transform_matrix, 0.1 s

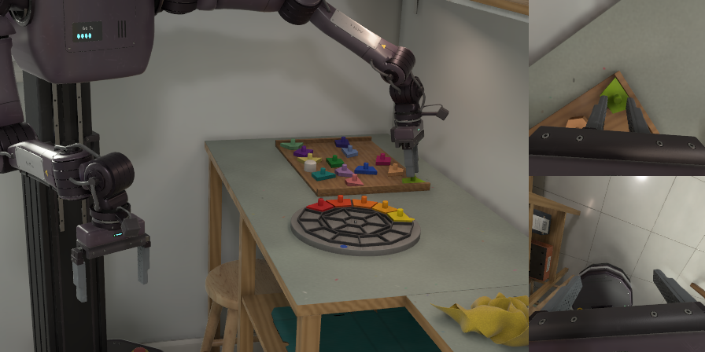R 480 -168 811, 0 0 -100, 0 -100 0, 110. L 370 741 827, 15 7 -99, 46 -89 0, 28. Base. Camera 1632 -748 1465, -74 59 -33, 61 79 3
right matrix: 1.000 0.000 -0.001 0.480 0.000 -1.000 -0.002 -0.168 -0.001 0.002 -1.000 0.811; gripper: 0.110
left matrix: 0.876 0.459 0.150 0.370 0.453 -0.888 0.074 0.741 0.167 0.003 -0.986 0.827; gripper: 0.028
base: 0.000 0.000 0.000

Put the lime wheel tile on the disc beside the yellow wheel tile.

right matrix: 1.000 0.000 -0.001 0.481 0.000 -1.000 -0.001 -0.167 -0.001 0.001 -1.000 0.811
left matrix: 0.876 0.459 0.150 0.372 0.453 -0.888 0.075 0.742 0.167 0.003 -0.986 0.817
